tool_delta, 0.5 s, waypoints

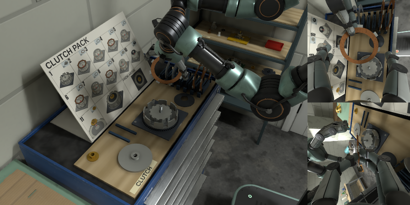R 56 564 879, -18 53 -83, 0 84 54, 0, tips 0 -7 144, 12 7 146, -12 7 146. L 47 563 812, 0 85 52, 84 28 -46, 126, tips 0 74 145, 12 -73 146, -12 -72 146. Base. Camera 757, 0 67 74, 100 -1 0

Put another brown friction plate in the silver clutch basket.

R500500499t500518490i500486493m500485493 L504501527498496501500t500500500i500500500m500500500 B500500500
